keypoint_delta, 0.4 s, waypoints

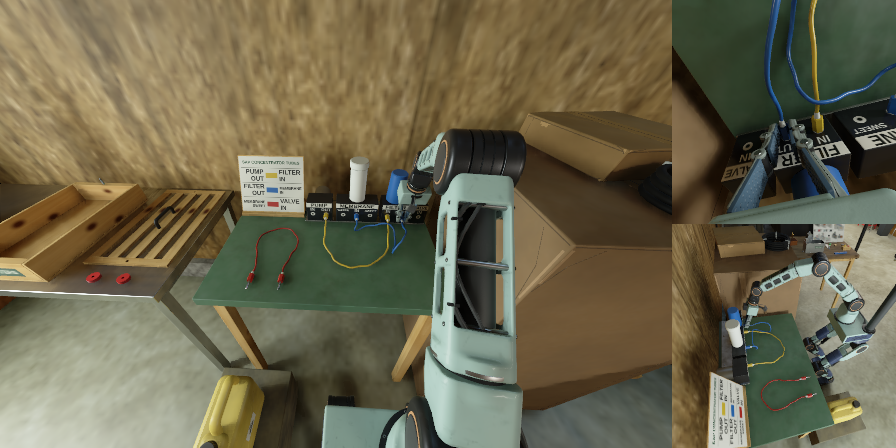R 263 555 691, 1 95 31, -100 0 3, 17. Base. Head 3 41. Camera 615, 0 65 76, 100 0 0

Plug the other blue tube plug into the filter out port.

R500501497515498501485498502 E499500
